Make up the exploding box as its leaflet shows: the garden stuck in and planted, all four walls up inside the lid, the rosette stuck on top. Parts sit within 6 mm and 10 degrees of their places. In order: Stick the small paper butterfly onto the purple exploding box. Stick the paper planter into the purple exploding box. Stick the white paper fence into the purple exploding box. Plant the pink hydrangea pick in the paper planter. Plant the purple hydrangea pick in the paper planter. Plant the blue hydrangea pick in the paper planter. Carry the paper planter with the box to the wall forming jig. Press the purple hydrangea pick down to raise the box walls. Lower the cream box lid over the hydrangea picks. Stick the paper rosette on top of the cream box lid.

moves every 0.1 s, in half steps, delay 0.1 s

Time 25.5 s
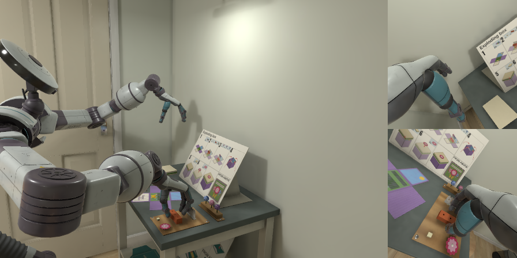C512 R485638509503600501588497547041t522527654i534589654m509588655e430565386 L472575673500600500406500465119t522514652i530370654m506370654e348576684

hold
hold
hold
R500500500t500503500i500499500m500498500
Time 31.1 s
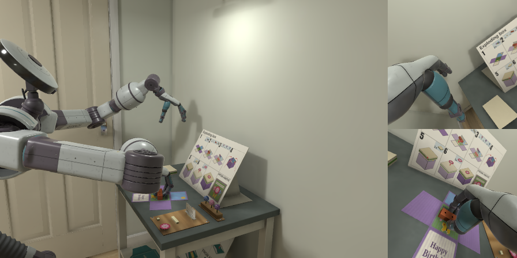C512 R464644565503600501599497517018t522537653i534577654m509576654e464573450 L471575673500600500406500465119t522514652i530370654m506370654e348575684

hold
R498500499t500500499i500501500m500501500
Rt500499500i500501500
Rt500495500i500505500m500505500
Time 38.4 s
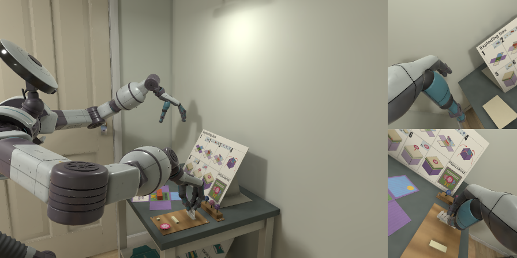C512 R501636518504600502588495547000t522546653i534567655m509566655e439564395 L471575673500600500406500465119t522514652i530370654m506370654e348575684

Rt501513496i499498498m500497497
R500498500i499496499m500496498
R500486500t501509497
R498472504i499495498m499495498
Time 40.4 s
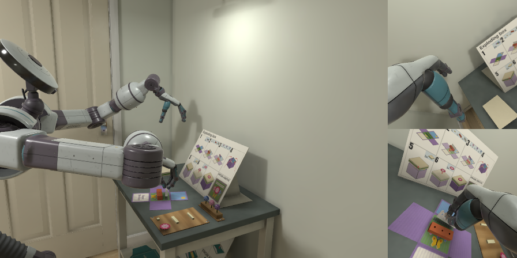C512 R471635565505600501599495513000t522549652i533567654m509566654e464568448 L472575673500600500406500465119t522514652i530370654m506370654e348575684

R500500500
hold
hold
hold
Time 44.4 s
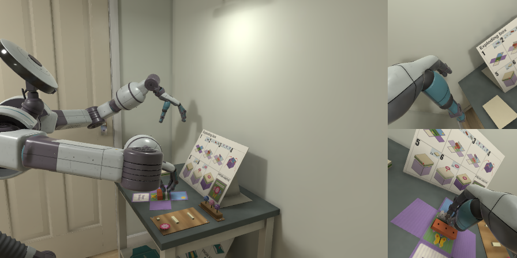C512 R471639566505600501598495519003t521546653i534570654m509568654e464570447 L471575673500600500406500465119t522514652i530370654m506370654e348575684

Ri500502500m500504500
R500498500t500499500i500502500m500504500
R500482500t500495500i500506500m500506500
R501466498t500491501i500508501m500508501
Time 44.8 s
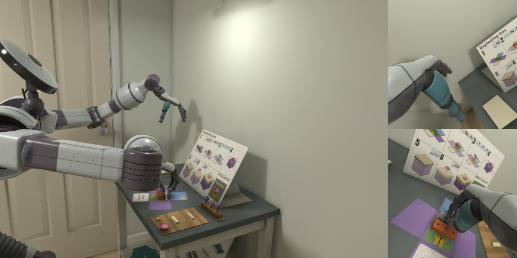C512 R471639566505600501598495519010t521543653i534573654m509574654e464570447 L471575673500600500406500465119t522514652i530370654m506370654e348575684

R508450493t500490501i500510501m500509501
R519444485i500507500e497462479
R537460469497494501500t500496500
R555484455496488500500
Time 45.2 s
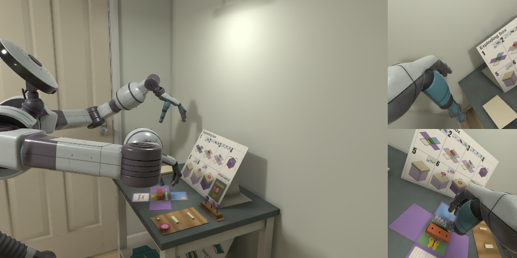C512 R473629564505600502598494519030t521533654i534584655m509583655e463564445 L471575673500600500406500465119t522514652i530370654m506370654e348575684

R569496445496486498500
R576500439496486498500e475490428
R579500438496486500500e474488434
R576500439496486500500e473494436
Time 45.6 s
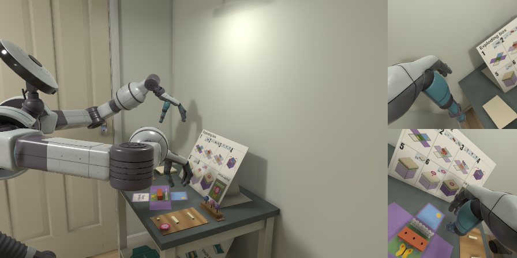C512 R488627553506600499596495529033t521531653i534585654m509584655e459562431 L472575673500600500406500465119t522514652i530370654m506370654e348576684

R576500439496486498500e473496440
R577500437496488498500e475496450
R576498439498488499500e476498453
R572500444498488499500e478498458
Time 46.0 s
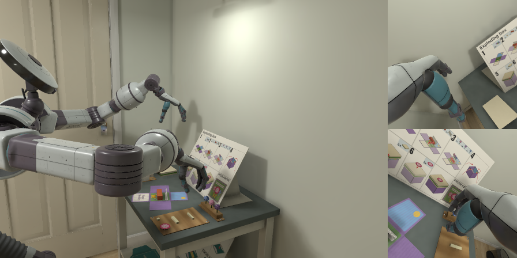C512 R505627539506600495592496539033t521531653i534585654m509584655e454560418 L471575673500600500406500465119t522514652i530370654m506370654e348575684

R558502453498490499500e484500472
R546498465499492497500e490498484
R528502478
R514500489498498499500
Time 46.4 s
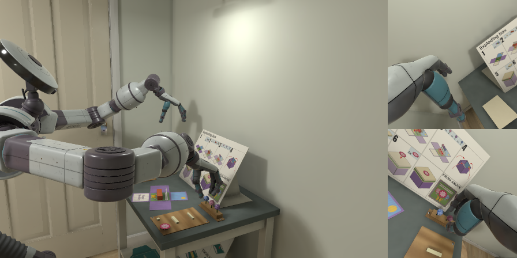C512 R518627529507600495589496546033t521531653i534585654m509584655e451560412 L471575673500600500406500465119t522514652i530370654m506370654e348576684

R504500495
hold
hold
hold
hold
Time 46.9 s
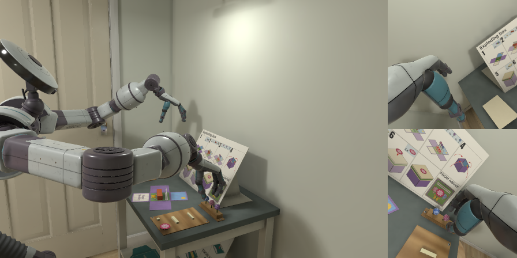C512 R520627528508600494588496547033t521531653i534585654m509584655e450560411 L471575673500600500406500465119t522514652i530370654m506370654e348576684

R509514504
R518526509
R516534508
R509534504
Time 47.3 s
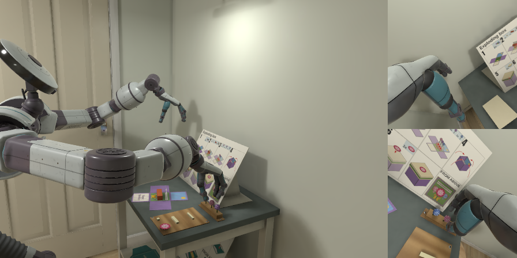C512 R522631529508600494588496547033t521531653i534585654m509584655e451561413 L471575673500600500406500465119t522514652i530370654m506370654e348575684

R502530501
R500526500
R500516500
hold
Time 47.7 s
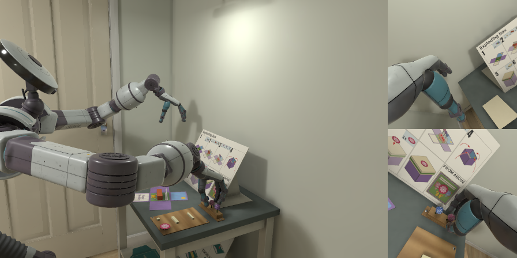C512 R523637529508600494588496547033t521531653i534585654m509584655e452564414 L471575673500600500406500465119t522514652i530370654m506370654e348576684

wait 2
Rt500503500i500499500m500497499
Rt500506500i500496500m500494499
Rt500506500
Rt500505500i500496500m500496500
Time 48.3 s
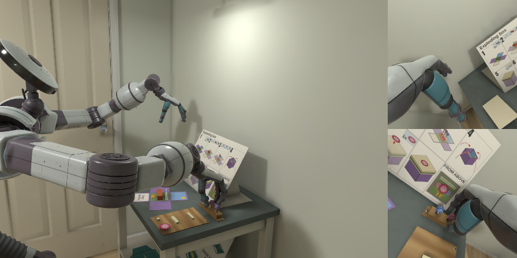C512 R523637529508600494588496547028t521534653i534584654m509582654e452565414 L471575673500600500406500465119t522514652i530370654m506370654e348576684

Rt500504500i500496500m500496500
Rt500504500i500496500m500496500
Rt500505500i500496500m500496500
Rt500499500i500496500m500496500
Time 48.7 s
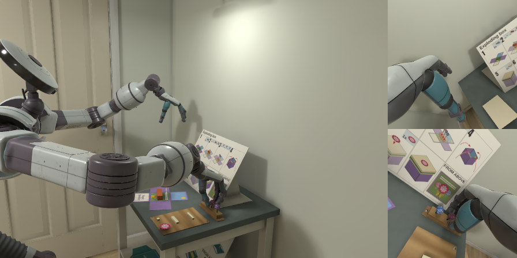C512 R523637529508599494588496547017t521539653i534578654m509576654e452565414 L471575673500600500406500465119t522514652i530370654m506370654e348576684

Ri500501500m500496500
Rt500503499i500499500m500501500
Rt501509498i500499499m500501499
Ri500497499m500500499
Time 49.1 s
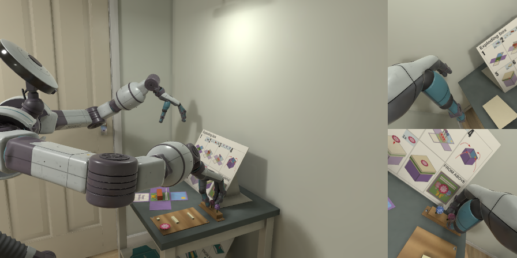C512 R523637529508599494588496547016t521538654i534577655m509572654e452565414 L471575673500600500406500465119t522514652i530370654m506370654e348576684

R500498500t500505499
R500486500e499488497
R500472500t501505499e499482497
R500460500i499496499e499480497
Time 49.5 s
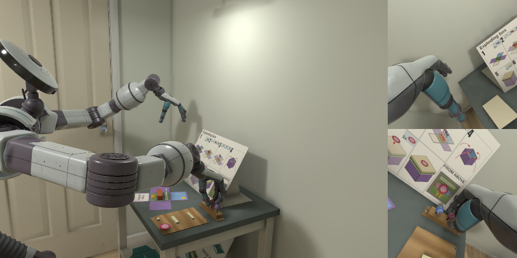C512 R523636529508599494588496547014t521541653i534577654m509573654e452564414 L472575673500600500406500465119t522514652i530370654m506370654e348576684

R496454503e496480494
R487444509e500478500
R473442518e500476500
R450464534500508500500e508486515
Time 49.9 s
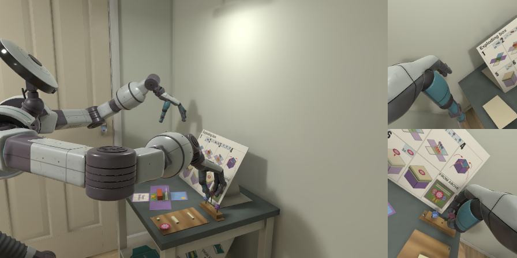C512 R522626530508600494588496547013t521541653i534577654m509573654e451559414 L472574673500600500406500465119t522514652i530370654m506370654e348575684

R432482549500516500500t501506499m500498500e516490530
R417500557499518502500t501507498e523496544
R412498562500516500500i499495499m500498499e524494547
R410498561500516500500e527492560
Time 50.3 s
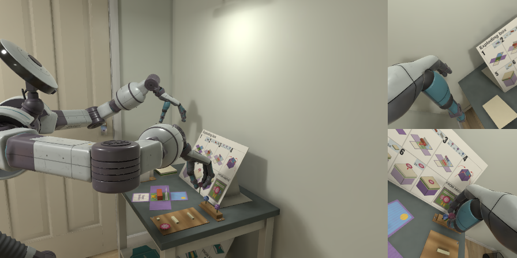C512 R508621539507600494592496539013t521541653i534577654m509573654e454557419 L471575673500600500406500465119t522514652i530370654m506370654e348575684

R409500560499516502500
R410496563499516502500
R410498563497516501500e531498584
R410498563497516501500e529496592
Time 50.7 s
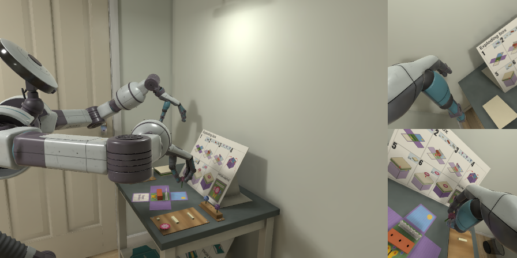C512 R488620552506600494596495527013t521542653i534577655m509573653e460557433 L471575673500600500406500465119t522514652i530370654m506370654e348575684

R412500562499516502500e524496596
R426502553500514500500e518500591
R440510542498512499500e514504576
R454526531e510514558
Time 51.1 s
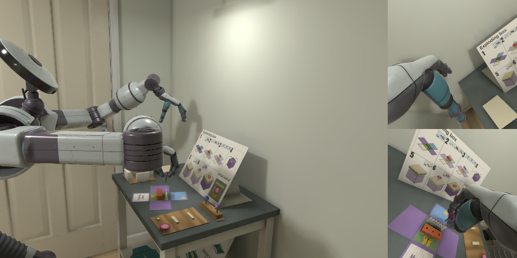C512 R469620565506600493599495516013t521542653i534577655m509573653e465556452 L471575673500600500406500465119t522514652i530370654m506370654e348575684

R466540524499502502500e505522545
R476544517e503526530
R483536512e502520519
R491522505
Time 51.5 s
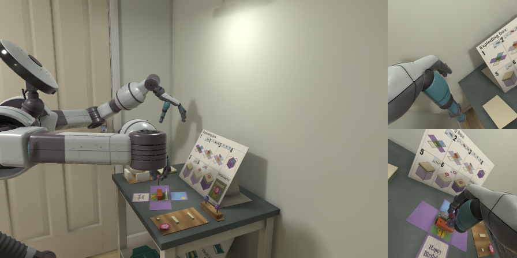C512 R461627570505600492599496513013t521542653i534577655m509573653e466560462 L472575673500600500406500465119t522514652i530370654m506370654e348575684

hold
hold
hold
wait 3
R505506503502500496500
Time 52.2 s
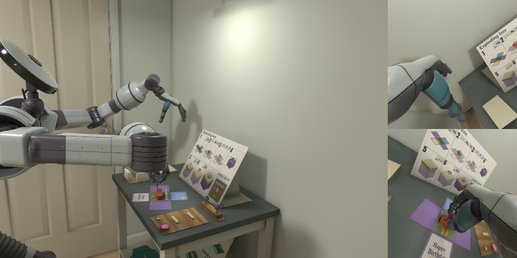C512 R460630571505600492599496513013t521542653i534577655m509573653e466562463 L472575673500600500406500465119t522514652i530370654m506370654e348575684

R511512505503500495500
R507512503502500496500
R504508500
R503506499
